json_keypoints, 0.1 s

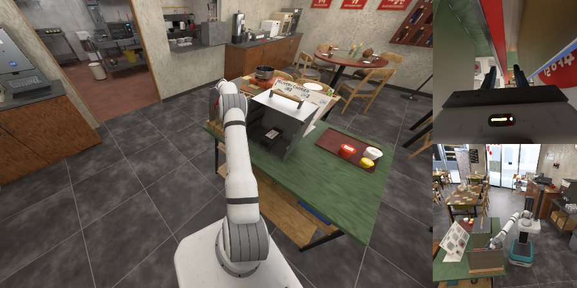R 775 -414 197, 21 -66 -72, 95 31 0, 38. Base. Head -25 45. Camera -2 115 713, 64 -30 -71, -42 -91 0
{"arm": {"points": [749.3, -334.9, 284.2, 746.9, -422.8, 197.5, 802.1, -404.9, 197.3]}, "base": [0.0, 0.0, 0.000], "head": [-0.437, 0.784]}

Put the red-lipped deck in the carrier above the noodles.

{"arm": {"points": [748.5, -334.5, 284.8, 764.3, -416.5, 198.1, 783.4, -410.3, 198.0]}, "head": [-0.435, 0.785]}
